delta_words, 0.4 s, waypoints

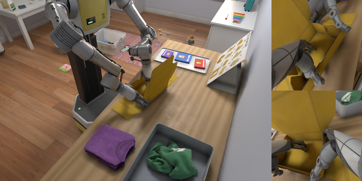R 17 819 859, 38 64 67, 69 28 -67, 104, tips 6 -39 115, 24 142 111, 7 144 112, -12 144 108. L 60 845 969, -12 98 18, -37 -21 91, 104, tips 9 11 130, 25 -114 133, 6 -124 128, -12 -116 129. Base. Camera 1633, 0 68 73, 100 0 0

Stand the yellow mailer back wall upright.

R right 1 down 5 away 4 tipnear 3 ccw 1 tipright 3t500500500i505495504m499498501 L left 1 down 11 away 4 tipaway 3 tipleft 1t499499500i500499499m500504501 B500500500
